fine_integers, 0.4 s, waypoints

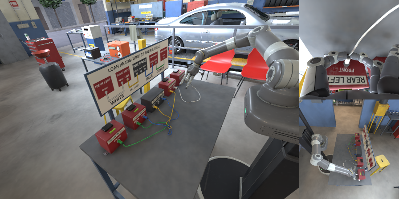R 588 -481 39, 37 6 -93, -2 100 5, 6, tips 0 -17 158, 30 122 159, 0 12 161, -30 122 159. Base. Camera 286 685 679, 44 -69 -58, -87 -49 -8
58827,-48123,3852,-162,27595,791,640,0,-1745,15813,3034,12207,15939,0,1225,16099,-3034,12249,15904,0,0,0

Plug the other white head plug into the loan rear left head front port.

58876,-48109,3802,-171,27580,796,0,0,-1189,15498,3034,11809,16237,0,278,15514,-3034,11849,16204,15,0,-3
